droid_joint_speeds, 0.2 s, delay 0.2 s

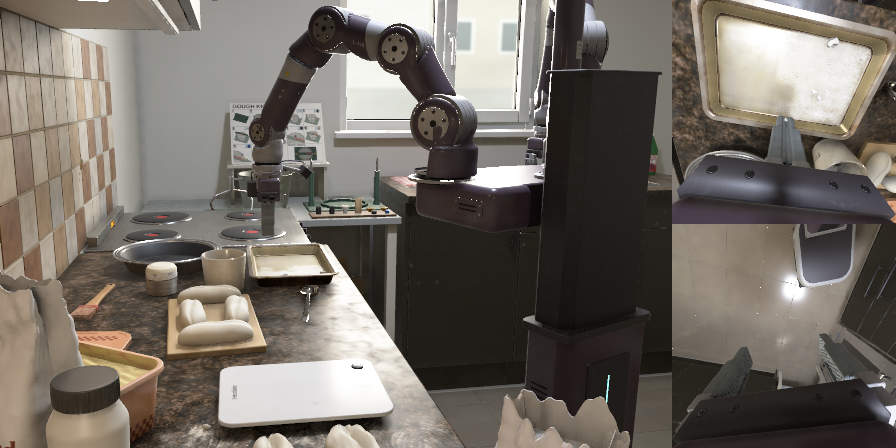R joints 36 -1 29 130 -1 21 -35, 253 -329 172, 1 -1 -100, -1 100 -1, 94. L joints 28 32 31 85 -1 32 40, 429 384 97, 0 1 -100, -92 38 0, 0. Torso joints 839. Base. Camera -894 1025 407, 83 -52 -20, -53 -85 0

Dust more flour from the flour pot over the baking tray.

[0.00, -0.01, 0.00, 0.01, 0.00, 0.00, -0.01, 0.00, -0.31, 0.09, -0.03, -0.10, 0.00, 0.04, 0.31, 1.00, 0.000, 0.000, 0.000, 0.00]
